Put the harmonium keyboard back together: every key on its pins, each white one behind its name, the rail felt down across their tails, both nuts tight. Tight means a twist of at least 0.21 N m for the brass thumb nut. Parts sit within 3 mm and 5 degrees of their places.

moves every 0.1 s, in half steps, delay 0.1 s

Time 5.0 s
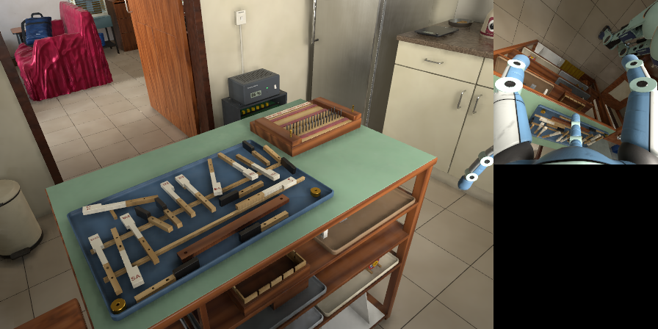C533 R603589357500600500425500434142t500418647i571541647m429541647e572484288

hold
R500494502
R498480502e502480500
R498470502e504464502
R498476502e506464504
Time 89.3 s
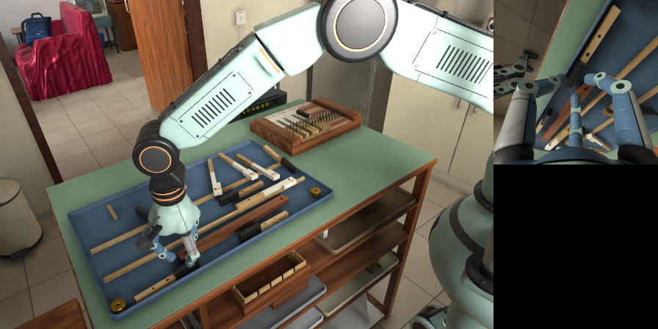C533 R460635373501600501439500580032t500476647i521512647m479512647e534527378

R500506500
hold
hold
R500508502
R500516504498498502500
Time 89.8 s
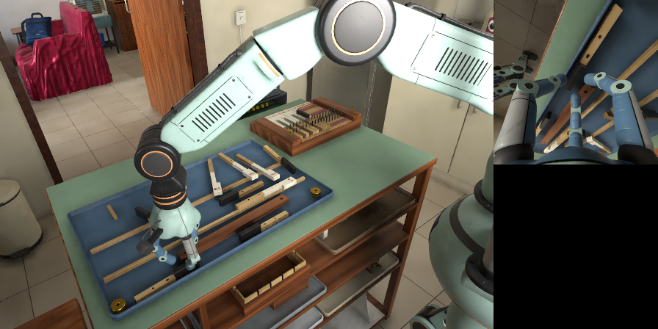C533 R460636373500600501439500579032t500476647i521512647m479512647e534528378

R500518504
R500518502500500500500
R500516500
R500512498
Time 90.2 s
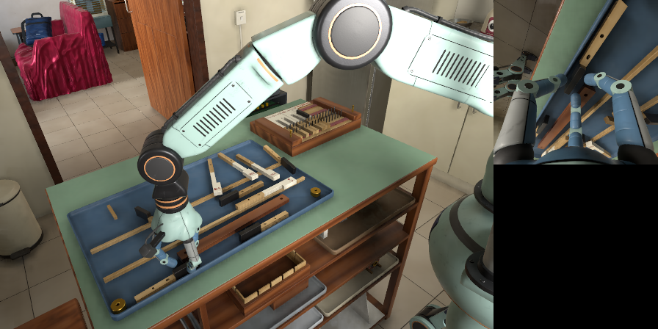C533 R460640374500600500439500579032t500476647i521512647m479512647e533530379

R500506500
R500502500
hold
hold
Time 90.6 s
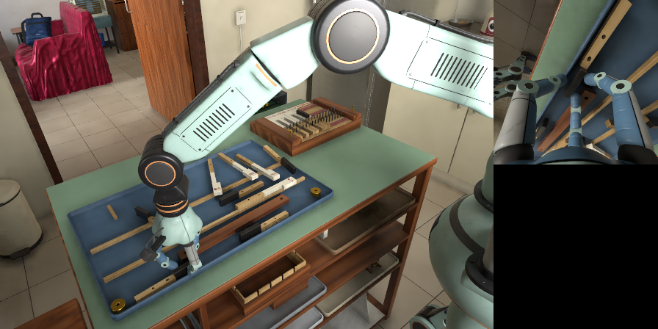C533 R460642373500600500439500579032t500476647i521512647m479512647e532531379

Rt500505500i496498500m504497500
hold
Rt500505500i495498500m505497500
Rt500500499i495498500m505498500
Ri496498500m505498500
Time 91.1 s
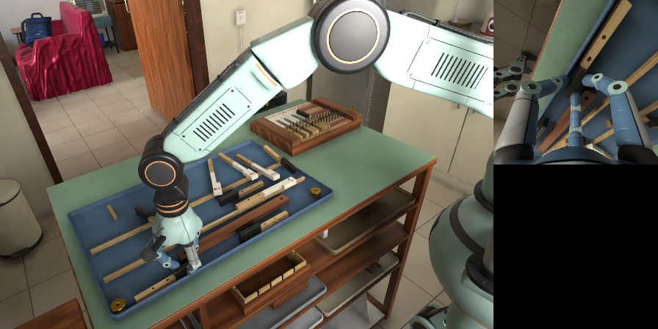C533 R460641373500600500439500579024t500479647i517510647m483509647e532531379

Ri496497500m505497500
Ri496497500m505497500
Rt500499501i495497500m505497500
Ri495497500m505497500
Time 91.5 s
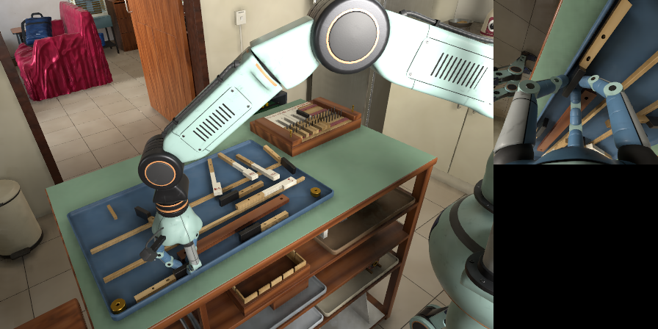C533 R460641373500600500439500579017t500478646i512507647m489507647e532531379

Ri495497500m505497500
Rt500499500i495497499m505497499
Ri495497500m504497500
Rt500505498i496498497m504497497
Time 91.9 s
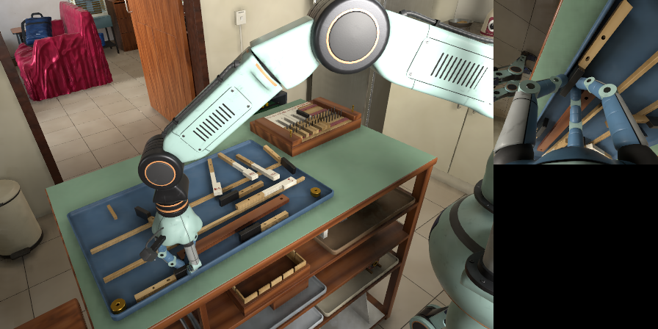C533 R460641373500600500439500579010t500477647i508504647m494504647e532531379

Rt500508498i492496495m508496495
Rt500511496i489494492m512494492
hold
R500492500
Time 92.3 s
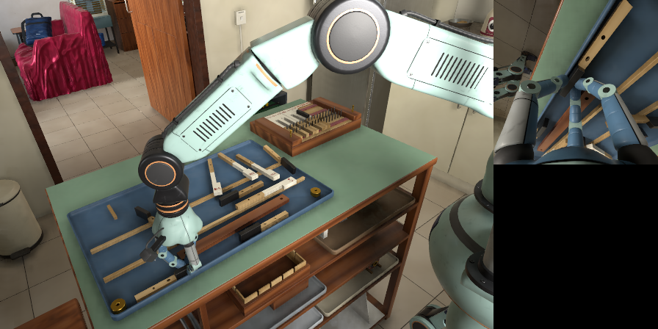C533 R460642373500600500439500579007t500479647i506503646m495502646e532531379

R498474502
R502452506500498500500
R507428514500496500500
R518418537500490500500
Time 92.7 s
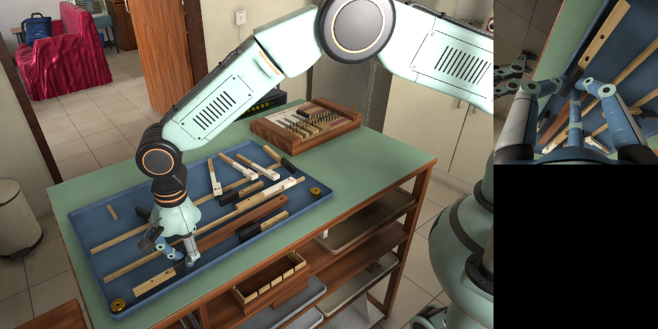C533 R460634374500600500438500579006t500479646i506503646m495502646e534527379

R529422570500484500500
R542446595498478498500
R549470611498474498500
R551490616498470498500
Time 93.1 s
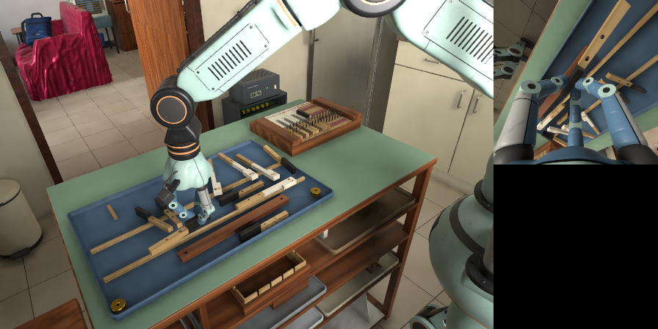C533 R468620390500600499428500569006t500479646i506503646m495502646e542514386

R550498618500468498500
R551500616500466498500
R551500616500464498500
R551500616500464496500
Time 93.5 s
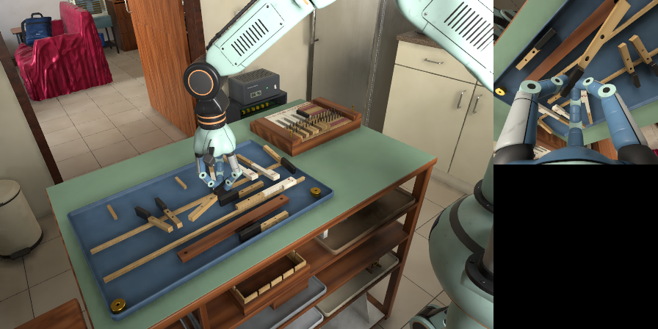C533 R479619416500600498413501550006t500479646i506503646m495502646e548509399

R550500618500462496500
R550500618500460498500
R552500618500460498500
R552500618500460498500
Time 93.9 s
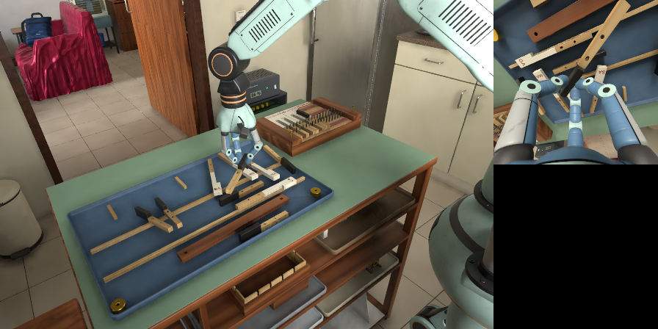C533 R490619441502600498403503523006t500479646i506503646m495502646e554508411

R551500616500460498500
R550500618500460498500
R552500618502460498500
R551500616502460498500
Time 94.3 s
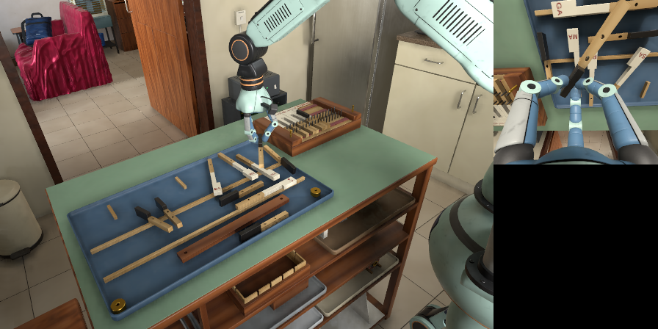C533 R502619466504600498400504493006t500479646i506503646m495502646e559511423

R551500616502462498500
R550502618502464498500
R552500618502466498500
R551500616500470498500
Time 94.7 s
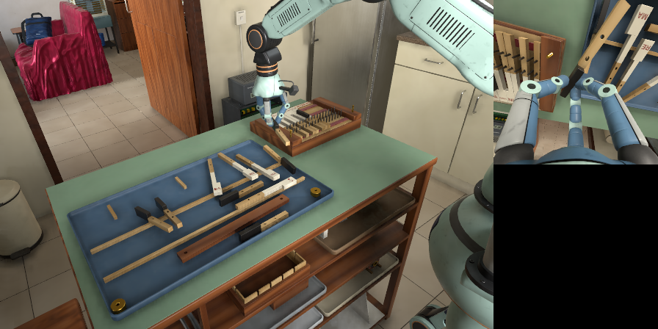C533 R513619492505600500406505465006t500479646i506503646m495502646e564518434

R551502616500472498500
R547506607502476498500
R542512593502482498500
R530518566502486500500
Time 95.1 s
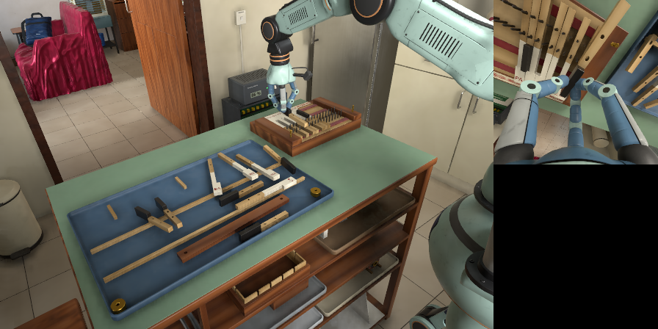C533 R524620516506600501415506448006t500479646i506503646m495502646e568530446

R516524535502492500500
R503520512502496500500
R500510502
R500504500
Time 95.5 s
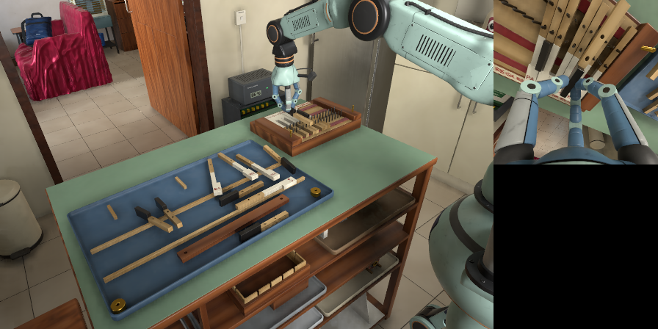C533 R527624523506600502418506443006t500479646i506503646m495502646e570540452

hold
hold
R496502498500496502500
R494504496498492504500
R496508496
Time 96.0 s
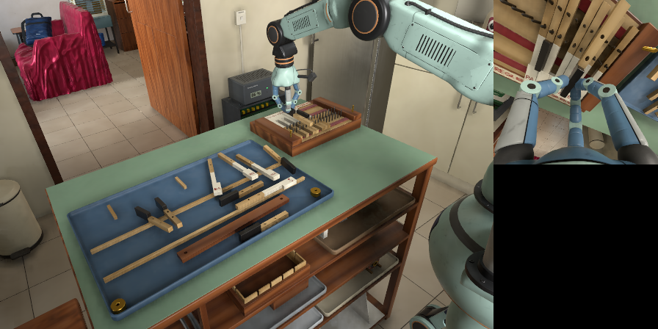C533 R527625523506600502419506442006t500479646i506503646m495502646e570539452

R498512500
R500514500
R500514500
R500518500
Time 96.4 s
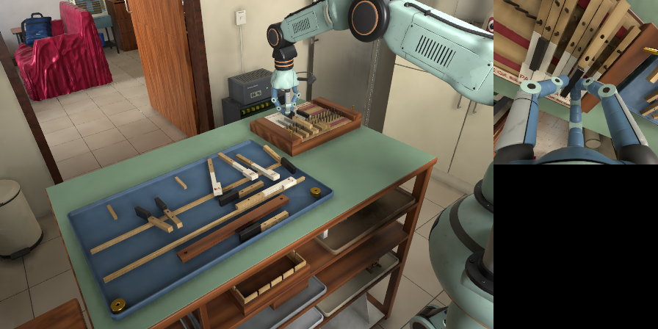C533 R526627522504600501420504440006t500479646i506503646m495502646e570540452

R500522500
R500522500
R500518500
R500510500
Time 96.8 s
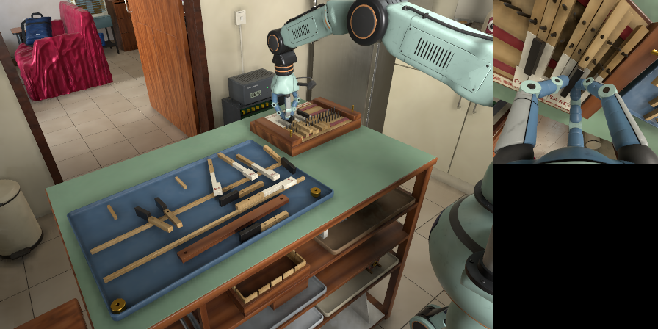C533 R526631522505600501420504440006t500479646i506503646m495502646e569543452

R500504500
hold
hold
R500498500t500507497i492496495m508496495
Rt500502499i497499498m503499498
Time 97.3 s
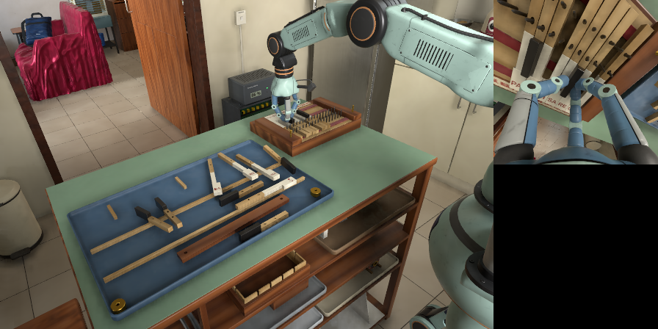C533 R526633522504600501420504440006t500479646i506503646m495502646e569543453

R500496500t500499500i501500500m499500500
R500492500t500497500i503501500m497501500
R500480500500502500500t500495500i504502500m496502500
R494466494500510500500t500489500i513508500m485509500
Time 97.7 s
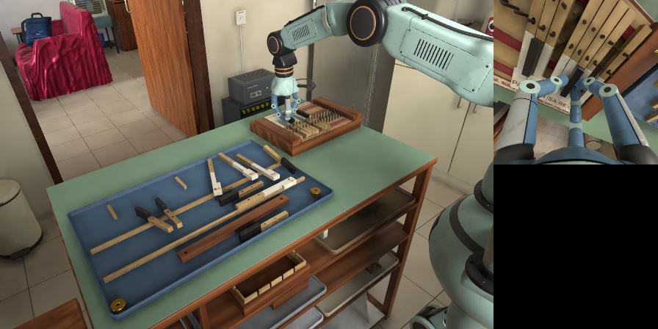C533 R526632522504600501420504440010t500477646i508504646m493503647e569543452

R476456472500534500500t500492500
R457456449500558502500t500498500
R446470432500576502500t500506500i505503500
R443484428502586502500
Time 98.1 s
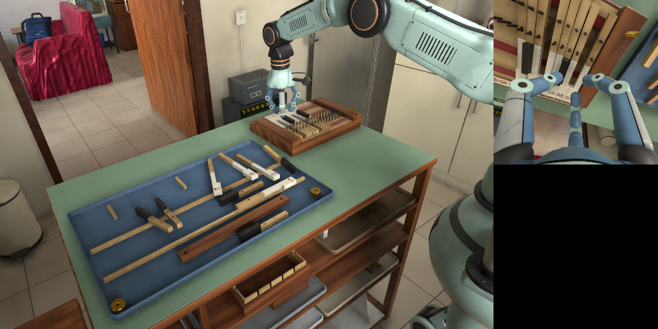C533 R521624516504600501408504461035t500469646i519511646m480511646e568536449

R442494432502590500500
R446498436502592500500
R452502441502592502500
R454500443502590502500
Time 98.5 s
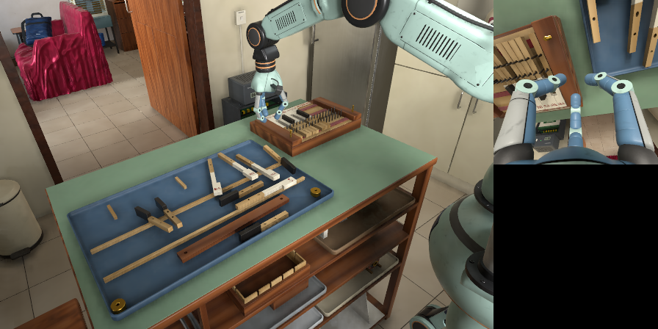C533 R509622502504600500403503525034t500475646i521512646m478512647e562530441

R456500445500590500500
R454500445500592500500
R455500447502590500500
R457500447502588498500
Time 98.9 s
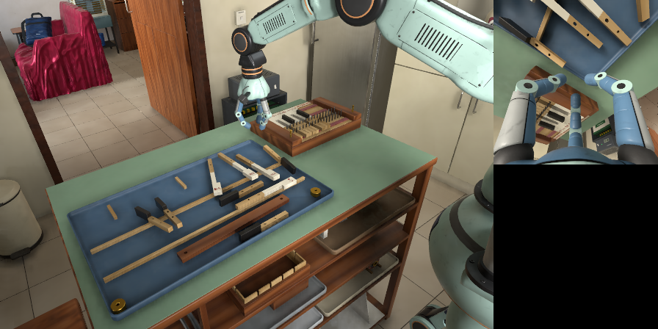C533 R499622490503600499441502581034t500475646i521512646m478512647e557528436

R457500447502590498500
R455500447500590498500
R454500445500590500500
R454502443500590498500
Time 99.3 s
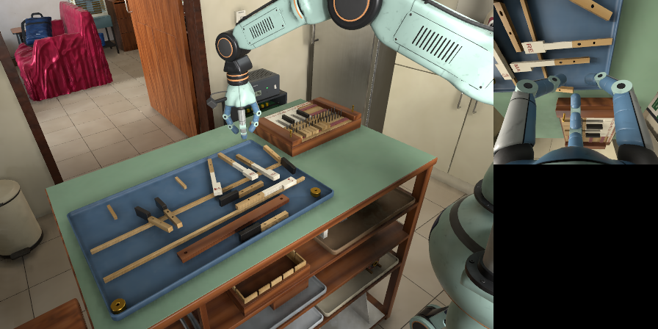C533 R490621478504600499503501600034t500475646i521512646m478512647e552529430

R452502441500592498500
R448506438500592498500
R446518436500590498500
R448532436500588498500
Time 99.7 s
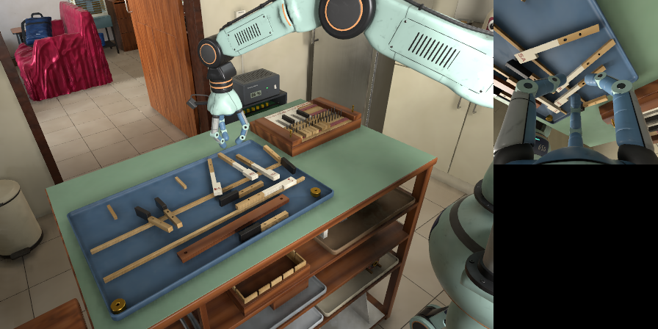C533 R479622466504600496566500576034t500475646i521512646m478512647e547532425

R459548449498576500500
R470560464498562500500
R485554485500540500500
R494538496500522500500
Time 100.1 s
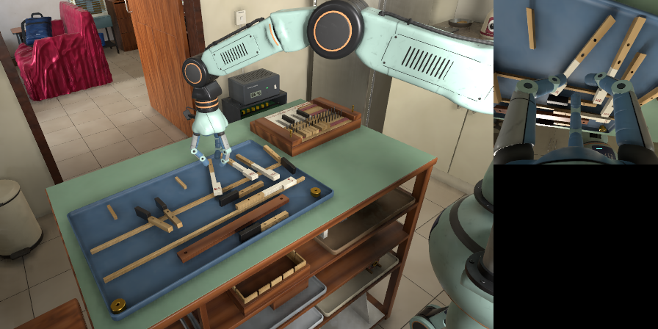C533 R470632455502600494596499529034t500475646i521512646m478512647e541540421

R500518500
hold
hold
hold
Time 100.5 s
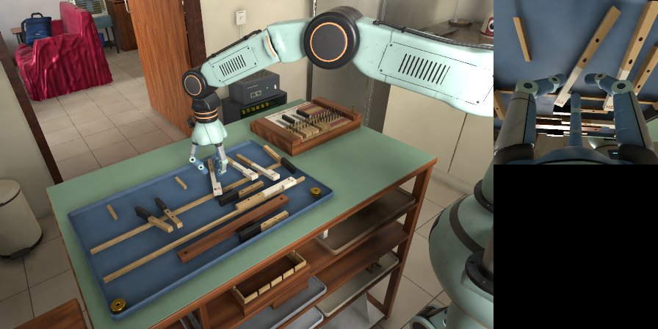C533 R469637454502600494598499519034t500475646i521512646m478512647e540543421

R500508496502500502500
R498516494
R498520494
R500522498
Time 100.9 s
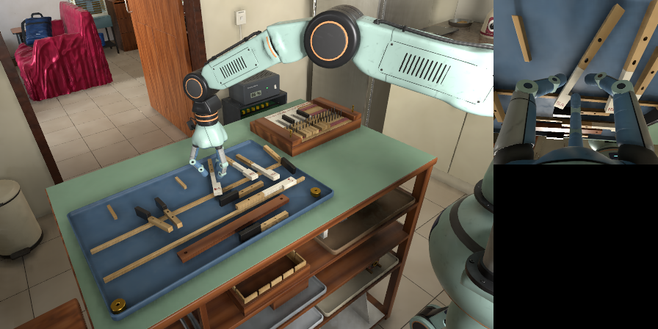C533 R469639453501600494598500519034t500475646i521512646m478512647e540543421

R500516500
R500512502
R500508500
hold
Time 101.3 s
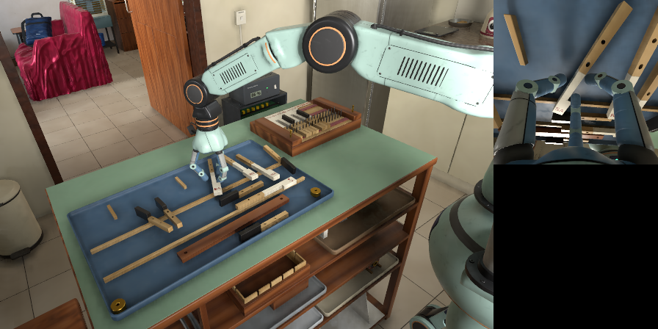C533 R469642453501600494598500519034t500475646i521512646m478512647e539545421

hold
Rt500505500i496498500m504498500
hold
Rt500505500m504498500
Rt500505500i496498500m505497500
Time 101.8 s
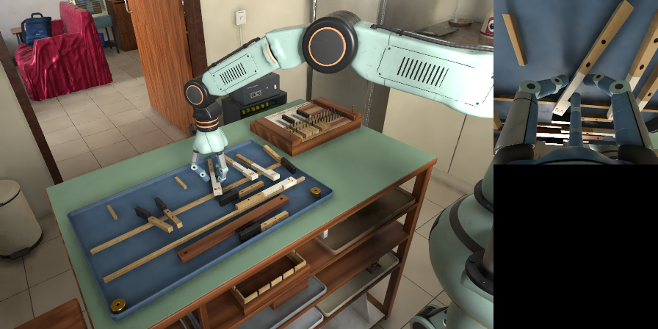C533 R469643453501600494598500519027t500479646i519511646m481511647e539545421

Rt500505500i496498500
Rt500505500i496498500m505497500
Rt500499500i496498500m505497500
Rt500499500i496497500m505497500
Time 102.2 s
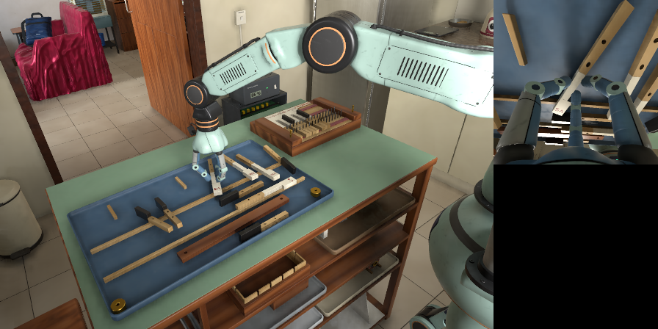C533 R469643453501600494598500519018t500483647i515509647m485509647e539545421

Ri496497500m506496499
Ri496497500m500499499
Ri495497499
Ri495496499
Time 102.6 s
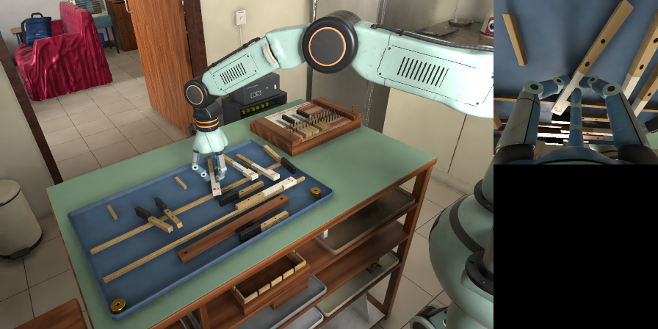C533 R469643453501600494598500519014t500481647i511507647m489507647e539545421

Ri495496499
Ri496496500
Ri495496499
Rt500506498i495496497m504497498
Rt500511495i490492492m511494494
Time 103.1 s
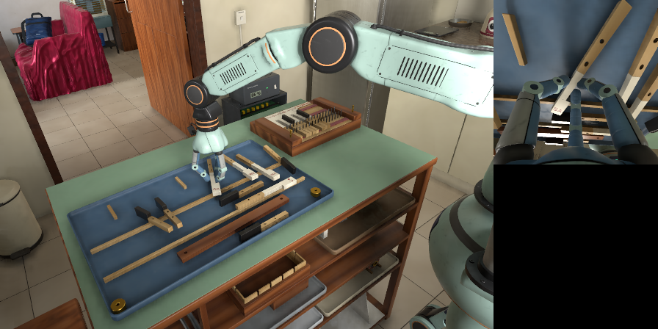C533 R469642453501600494598500519013t500480648i507506648m487507647e539545421

Rt500516492i484489487m517491490
R500498500t500516492m514491491
R500484500i487489490m513491492
R502466502500498500500
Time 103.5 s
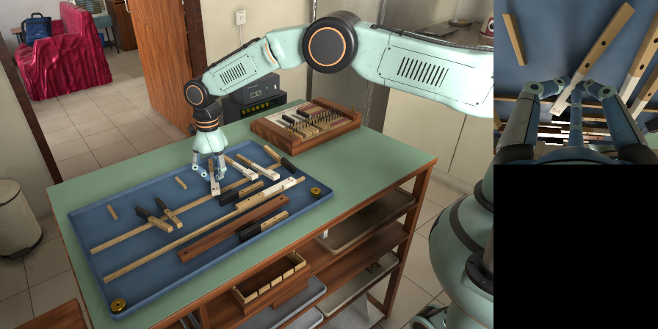C533 R469642453501600494598500519007t500482647i503506645m492505644e539545421

R506444506500496500500
R513426513500488500500
R532420534500464500500
R554428556500438500500
